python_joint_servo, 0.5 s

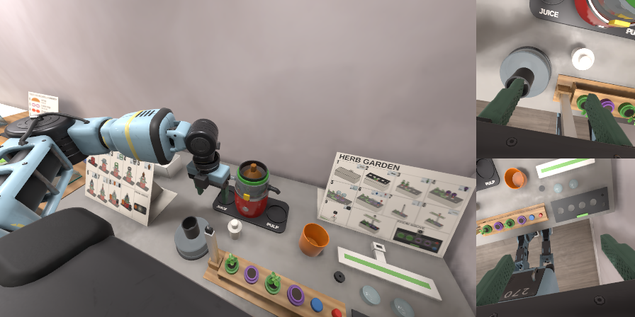R joints 0 140 48 101 -38 98 -137, 347 -257 1345, 0 0 -100, 0 -100 0, 110. L joints 110 55 -95 121 91 -87 65, 399 238 1023, 1 -1 -100, 0 -100 1, 78. Torso joints 488. Base. Head 23 38. Camera 131 34 1424, 72 31 -61, 40 -92 0
right.servo_j([0.001, 2.448, 0.830, 1.757, -0.655, 1.718, -2.389])
right.gripper.move(0.110)
left.servo_j([1.911, 0.958, -1.667, 2.105, 1.596, -1.515, 1.142])
left.gripper.move(0.078)
torso.move(0.488)
base.move(0.000, 0.000, 0.000)
head.move(0.409, 0.662)

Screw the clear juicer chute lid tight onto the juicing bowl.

right.servo_j([0.004, 2.442, 0.829, 1.761, -0.657, 1.717, -2.390])
left.servo_j([1.912, 0.954, -1.667, 2.105, 1.596, -1.517, 1.146])
base.move(-0.002, -0.003, 0.023)
